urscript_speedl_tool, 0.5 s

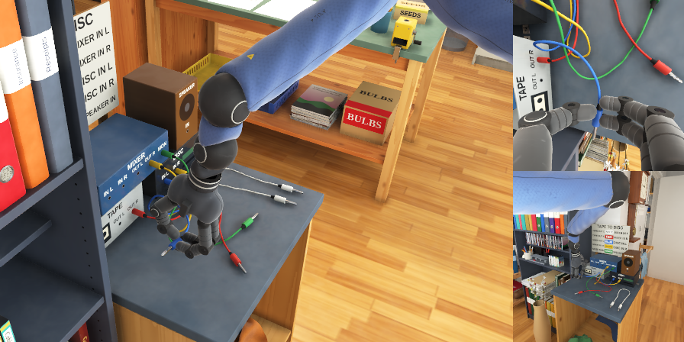R -108 797 819, -27 96 9, 86 29 -42, 3, tips 0 -14 158, 15 11 160, -15 12 160. Base. Camera 873, 4 60 80, 100 -7 0

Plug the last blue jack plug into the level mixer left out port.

speedl(in_tool([0.073, -0.080, -0.036, 0.08, 0.07, 1.11]), a=5)
rq_move(255)
set_thumb([0.000, 0.000, 0.000])
set_index([0.000, 0.000, 0.000])
set_middle([0.000, 0.000, 0.000])
set_base([0.000, 0.000, 0.000])
